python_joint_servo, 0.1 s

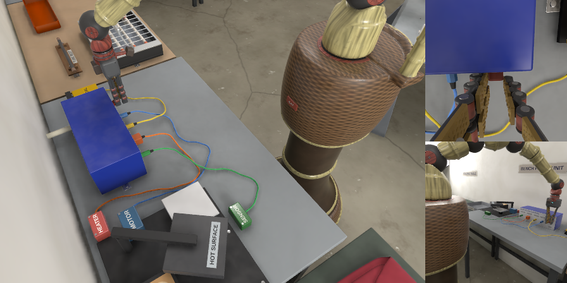R joints 21 60 13 53 0 53 -28, 759 -285 79, -1 0 -100, 11 -99 0, 20. Torso joints 373. Base. Camera 787 594 802, -26 -58 -77, -91 42 -1
arm.servo_j([0.374, 1.052, 0.234, 0.930, 0.000, 0.926, -0.487])
arm.gripper.move(0.020)
torso.move(0.373)
base.move(0.000, 0.000, 0.000)

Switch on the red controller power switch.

arm.servo_j([0.374, 1.044, 0.239, 0.937, 0.003, 0.908, -0.486])
arm.gripper.move(0.030)
